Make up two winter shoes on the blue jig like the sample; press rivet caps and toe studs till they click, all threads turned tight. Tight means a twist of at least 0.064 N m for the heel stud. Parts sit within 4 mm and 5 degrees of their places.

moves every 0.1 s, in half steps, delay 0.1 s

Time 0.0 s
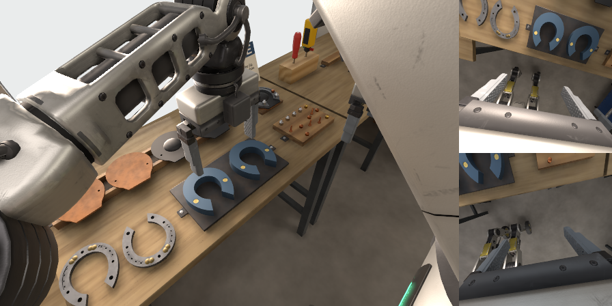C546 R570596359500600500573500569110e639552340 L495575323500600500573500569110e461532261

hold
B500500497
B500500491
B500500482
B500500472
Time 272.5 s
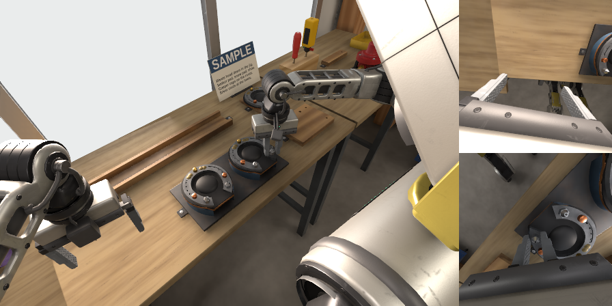C546 R524631375500600500403500475022e595585386 L439606298500600500584500554110e437565227

R500500500499394502500
R499500502499394502500
R500500500500394500500
R500500500500394500500
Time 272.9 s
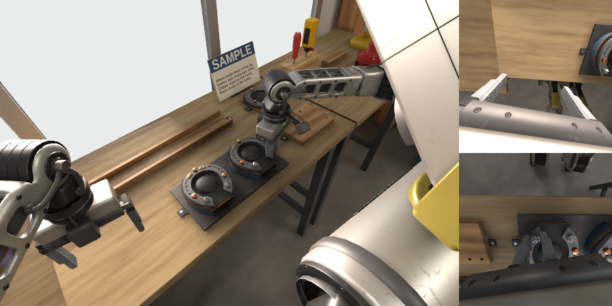C546 R524631376500600500451500413022e595583386 L439606298500600500584500554110e437565227

R498500499500394500500
R500500500500394500500
R500500500500392500500
R500500500500392500500
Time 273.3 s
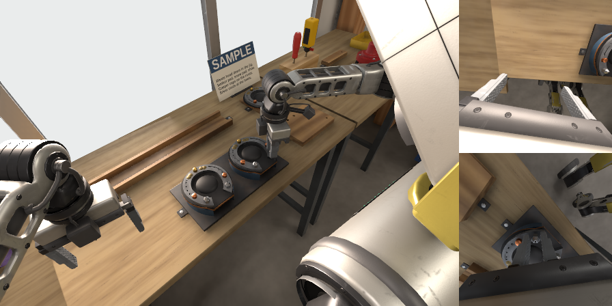C546 R524631375500600500529500404022e595581386 L439606298500600500584500554110e437565227

R500500500500394500500
R500500500500394500500
R500500500500394500500
R500500500500394500500
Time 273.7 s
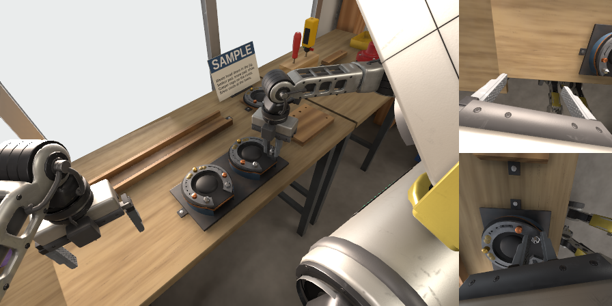C546 R524631375500600500589500454022e595580387 L439606298500600500584500554110e437565227

R500500500500394500500
R500500500500394500500
R500500500500394500500
R500500500500392500500
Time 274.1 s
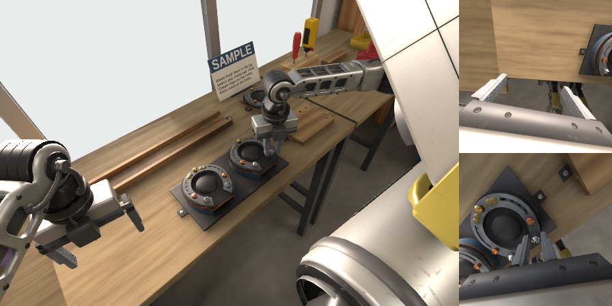C546 R524631375500600500595500532022e595578387 L439606298500600500584500554110e437565227

R500500500500392500500
R500500500500418500500
R500500500500460500500
hold
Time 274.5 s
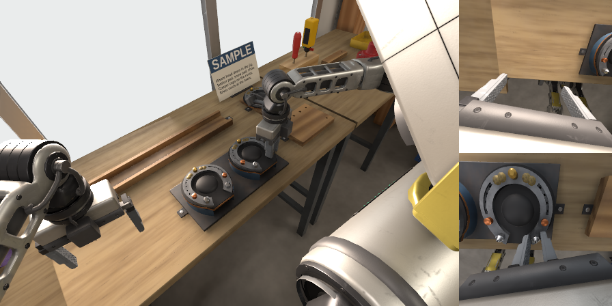C546 R524631375500600500554500584022e595577387 L439606298500600500584500554110e437565227

hold
R500500500500502500478
hold
hold
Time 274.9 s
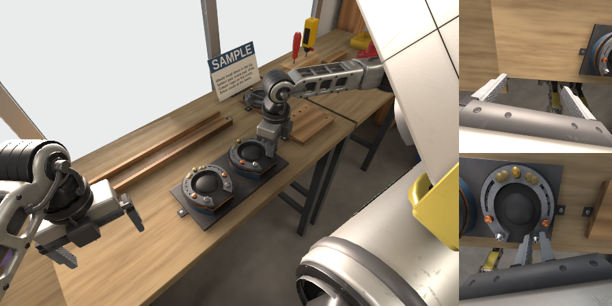C546 R524631375500600500553500585013e595577387 L439606298500600500584500554110e437565227

hold
R500500500500508500500
R500500500500544500500e502496501
R500500500500584500500
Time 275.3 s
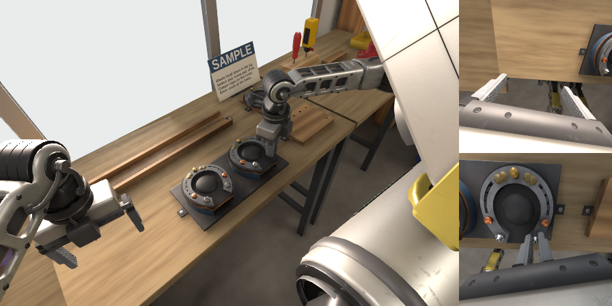C546 R524631376500600500559500581013e595577387 L439606298500600500584500554110e437565227

R500500500500602500500
R500500500500606500500
R500500500500606500500
R500500500500606500500
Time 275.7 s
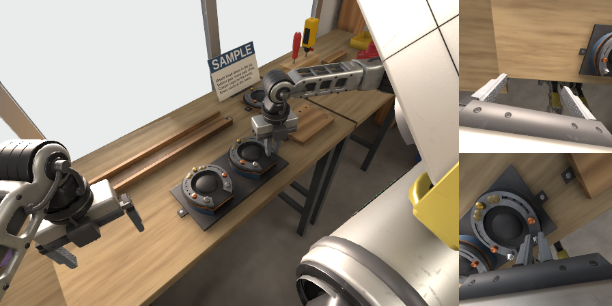C546 R524631376500600500598500518013e595578387 L439606298500600500584500554110e437564227

R500500500500606500500
R500500500500608500500
R500500500500608500500
R500500500500606500500
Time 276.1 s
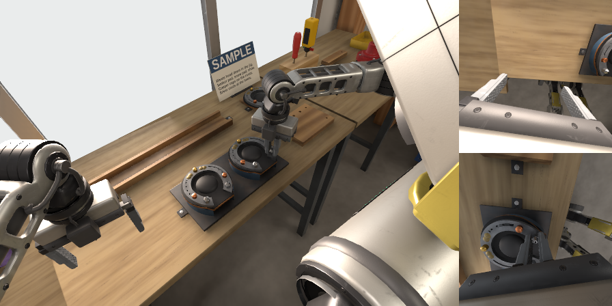C546 R524631376500600500581500441013e595579387 L439606298500600500584500554110e437564227

R500500500500606500500
R500500500500606500500
R500500500500606500500e502500501
R500500500500606500500
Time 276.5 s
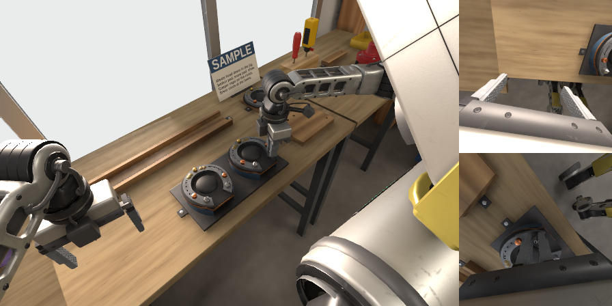C546 R524631375500600500514500401013e595581386 L439606298500600500584500554110e437564227

R500500500500608500500
R500500500500608500500
R500500500500606500500
R500500500500606500500
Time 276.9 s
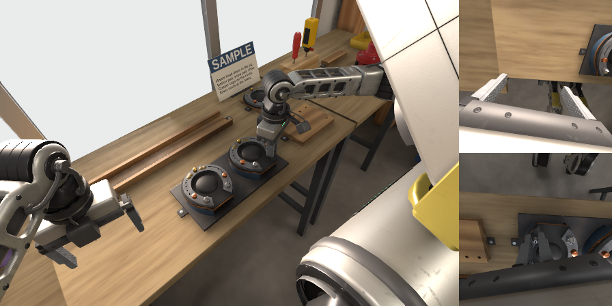C546 R524631375500600500438500421013e595582386 L439606298500600500584500554110e437565227

R500500500500606500500
R500500500500606500500
R500500500500606500500
R500500500500606500500
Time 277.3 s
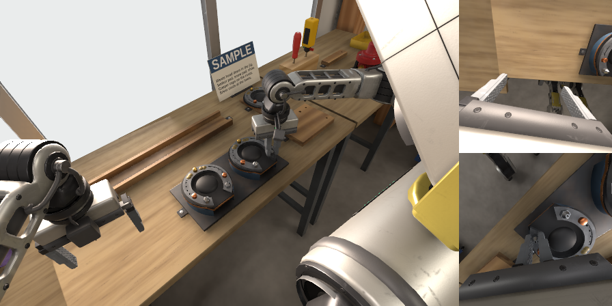C546 R524631375500600500401500490013e595585386 L439606298500600500584500554110e437565227

R500500500500608500500
R500500500500608500500
R500500500500606500500
R500500500500598500500
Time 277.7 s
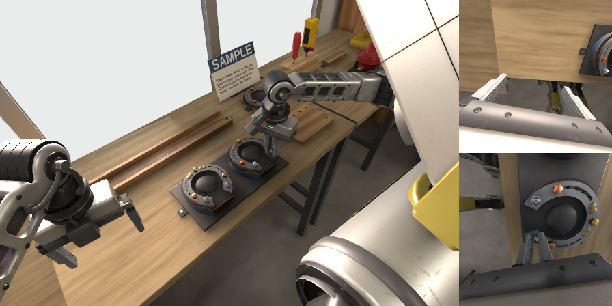C546 R524631375500600500424500565013e595587385 L439606298500600500584500554110e437565227

R500500500500562500500
R500500500500522500500
hold
hold
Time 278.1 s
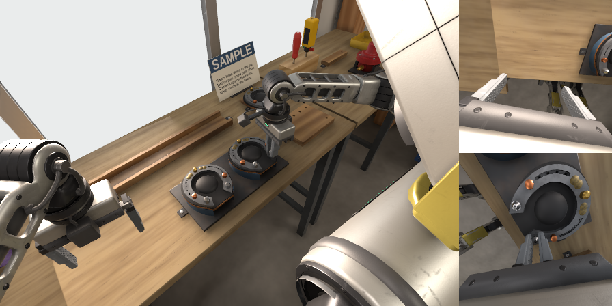C546 R524631375500600500453500588013e594589385 L439606298500600500584500554110e437565227

R500500500500500500510
R500500500500500500509
hold
hold
R500500500500478500500
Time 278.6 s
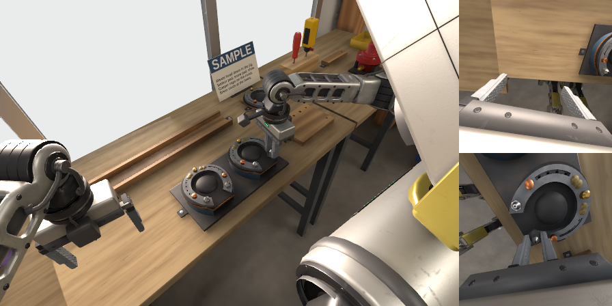C546 R524631375500600500453500588022e594589385 L439606298500600500584500554110e437565227

R500500500500436500500
R500500500500408500500
R500500500500400500500
R500500500500400500500
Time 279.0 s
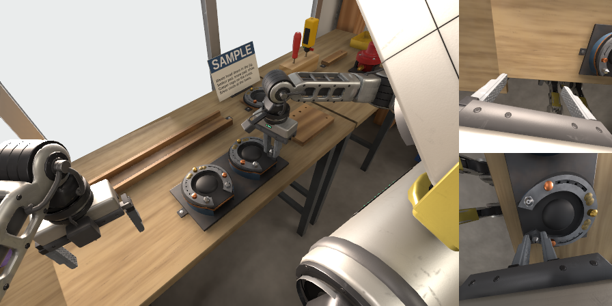C546 R524631375500600500422500562022e595588385 L439606298500600500584500554110e437565227

R500500500500400500500
R502500501500400500500
R502500501500400500500
R500498500502400501500
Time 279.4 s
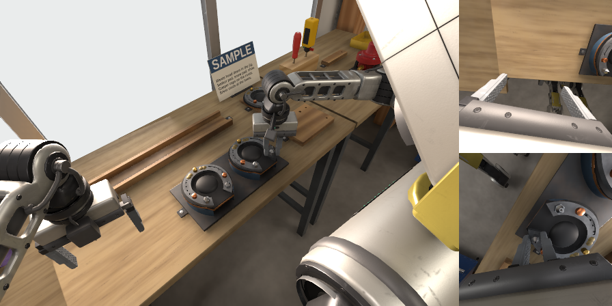C546 R524631375500600500400500492022e595585386 L439606298500600500584500554110e437565227

R500500500502400501500
R500500500500398500500
R500500500500398500500
R500500500500400500500
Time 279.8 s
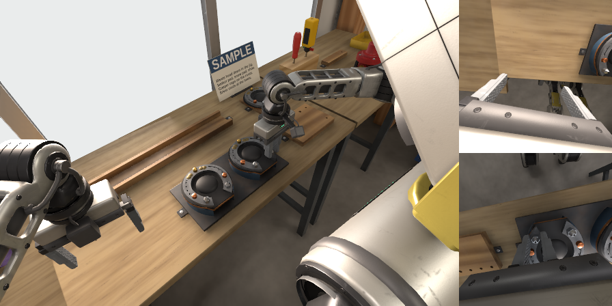C546 R524631375500600500434500425022e595583386 L439606298500600500584500554110e437565227

R500500500500400500500
R500500500500400500500
R500500500500400500500
R500500500500400500500
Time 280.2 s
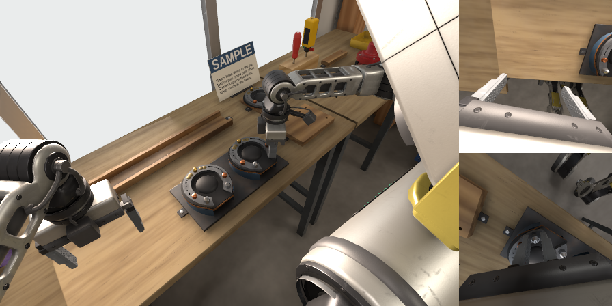C546 R524631375500600500504500400022e595582386 L439606298500600500584500554110e437565227

R500500500500398500500
R500500500500398500500
R500500500500400500500
R500500500500400500500
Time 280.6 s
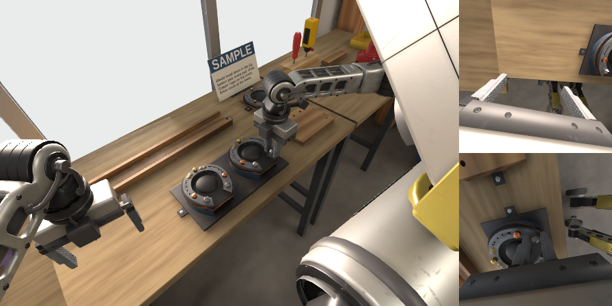C546 R524631375500600500572500431022e595580387 L439606298500600500584500554110e437565227

R500500500500400500500
R500500500500422500500
R500500500500462500500
hold
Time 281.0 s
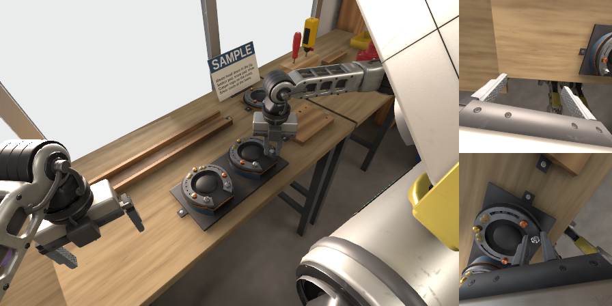C546 R524631375499600500600501492022e595579387 L439606298500600500584500554110e437565227

hold
R500500500500500500478
hold
hold
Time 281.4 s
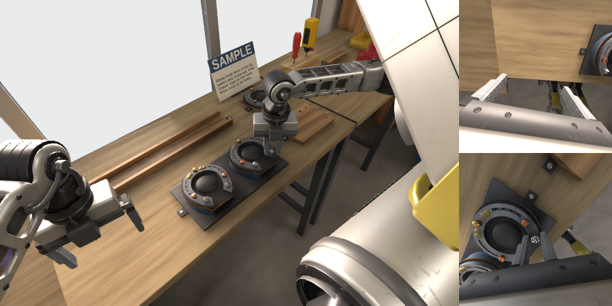C546 R524631375499600500600501497013e596579387 L439606298500600500584500554110e437565227

hold
R500500500500508500500
R500500500500542500500
R500500500500578500500e500500500
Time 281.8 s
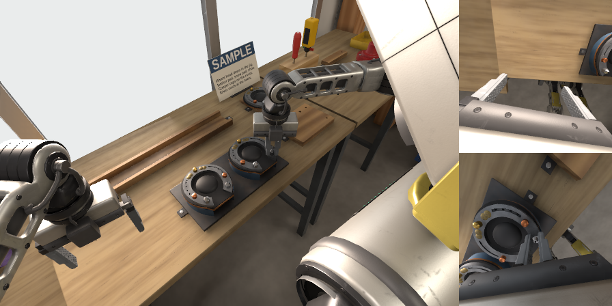C546 R524631375499600500600501490013e595579387 L439606298500600500584500554110e437565227

R500500500500594500500
R500500500500596500500
R500500500500598500500
R500500500500598500500
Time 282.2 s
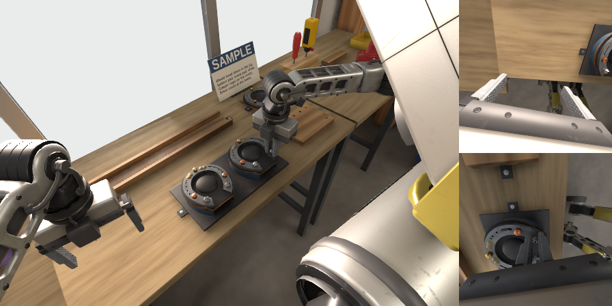C546 R524631375500600500570500429013e595580387 L439606298500600500584500554110e437565227

R500500500500598500500
R500500500500598500500
R500500500500598500500
R500500500500598500500
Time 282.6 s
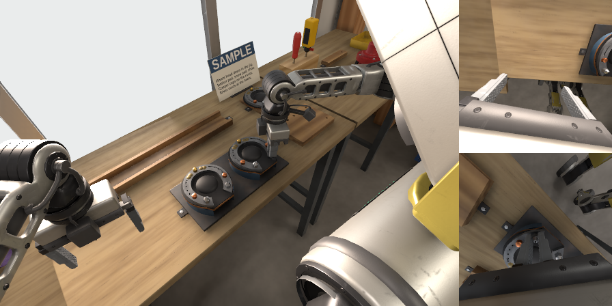C546 R524631376500600500503500400013e595581386 L439606298500600500584500554110e437565227

R500500500500598500500
R500500500500598500500e500502500
R500500500499596502500
R500500500499596502500
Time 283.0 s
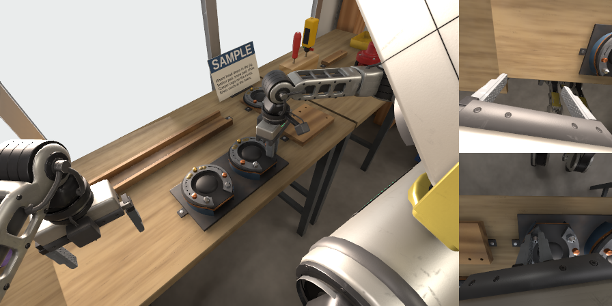C546 R524631376500600500435500424013e595583386 L439606298500600500584500554110e437565227

R500500500500598500500
R500500500500598500500
R500500500500598500500
R500502500500594500500
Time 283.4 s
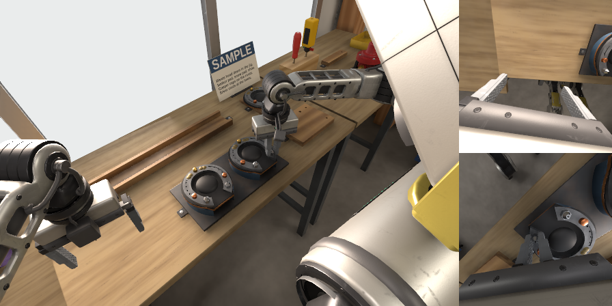C546 R524631376500600500401500487013e595585386 L439606298500600500584500554110e437565227

R500506500500572500500
R500510500500548500500
R500510500500524500500
hold
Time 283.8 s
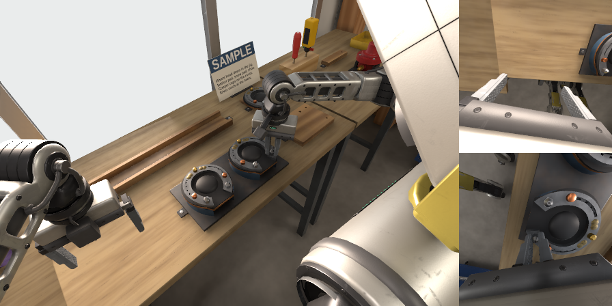C546 R524631376500600500406500534013e595586385 L439606298500600500584500554110e437565227

R500510500
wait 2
R500506500
R500502500498500499510
R500500500498500499509
R500500500500500500500
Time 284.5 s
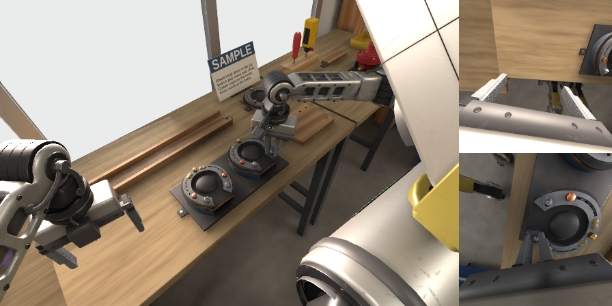C546 R524631376500600500406500535023e595587385 L439606298500600500584500554110e437565227

hold
R500496500
R500472500
R503446503500500500540e502470507
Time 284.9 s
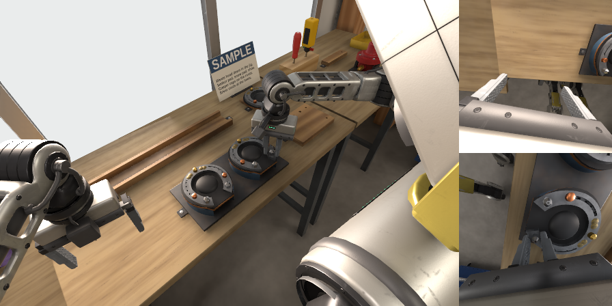C546 R524631376500600500406500535022e594586385 L439606298500600500584500554110e437565227

R521432515500500500540e517444511
R541432531500500500540e543446511
R561446547500500500540e563468504
R575464558500500500540e573478499
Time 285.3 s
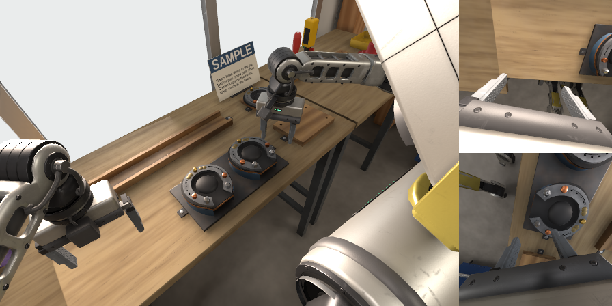C546 R528618379500600500406500535063e599577387 L439606298500600500584500554110e437565227

R581474564500500500518
R581476564
R580474561
R577476558
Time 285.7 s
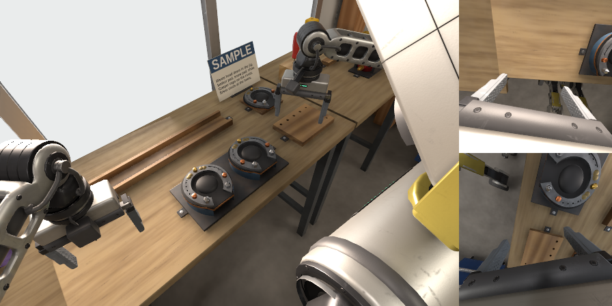C546 R546611392499600500406499535110e616573386 L439606298500600500584500554110e437565227

R561482547
R540488533
R520494516
hold
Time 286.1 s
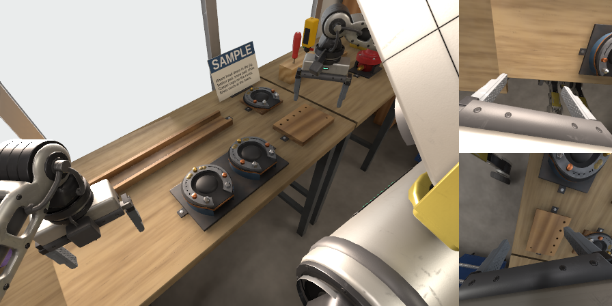C546 R559606402499600500406499535110e626571383 L439606298500600500584500554110e437565227

hold
hold
hold
hold
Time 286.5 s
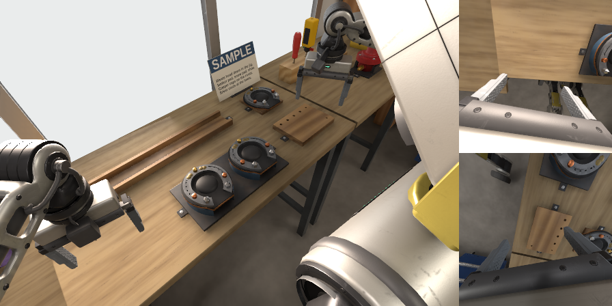C546 R560606403500600500406500535110e626571383 L439606298500600500584500554110e437565227

hold
hold
hold
hold
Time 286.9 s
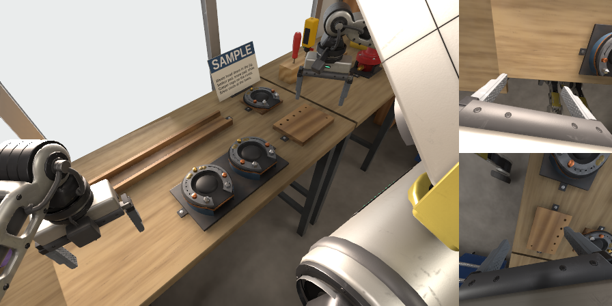C546 R560606403500600500406500535110e626571383 L439606298500600500584500554110e437565227

done
